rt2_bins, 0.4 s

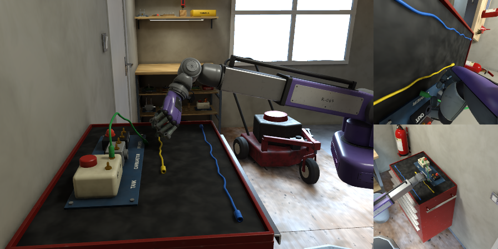R 718 412 47, 74 30 -61, -59 71 -37, 7, tips 18 29 104, 18 67 105, 6 36 86, -8 32 78, -18 32 70. Camera 334 1229 363, 30 -90 -31, -95 -32 -1

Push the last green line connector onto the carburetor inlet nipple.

0 143 136 109 97 150 140 235 128 128 128 128 128 128 128 128 128 128 128 128 128 128 128
